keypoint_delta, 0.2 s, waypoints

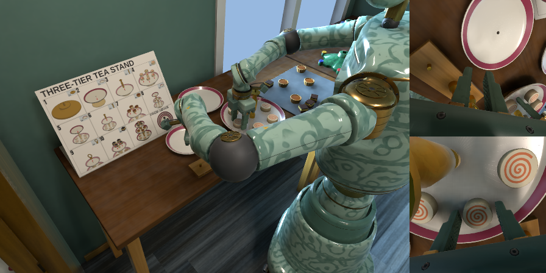R 126 697 852, 0 100 0, 51 0 -86, 51. L -24 667 724, 8 91 41, 15 -42 90, 18. Base. Camera 752, 0 67 74, 100 0 0

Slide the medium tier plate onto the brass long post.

R499483501501499501500499500 L500500500 B500500500
